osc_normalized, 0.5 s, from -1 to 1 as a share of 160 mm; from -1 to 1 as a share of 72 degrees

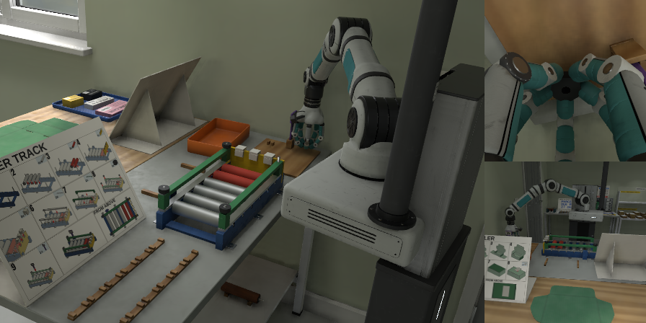R 492 -531 37, 0 0 -100, 46 -89 0, 21, tips 0 -17 145, 17 -5 146, 12 15 146, -12 16 146, -17 -7 145. Base. Camera -289 1046 756, 51 -75 -42, -81 -58 7

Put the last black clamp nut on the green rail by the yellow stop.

[-0.016, 0.077, 0.593, -0.001, -0.001, 0.070, 0.91, 0.000, 0.000, 0.000, 0.000, 0.000, 0.000, 0.000, 0.000, 0.000, 0.000, 0.000, 0.000, 0.001, 0.007, 0.005, 0.000, 0.000, 0.000]
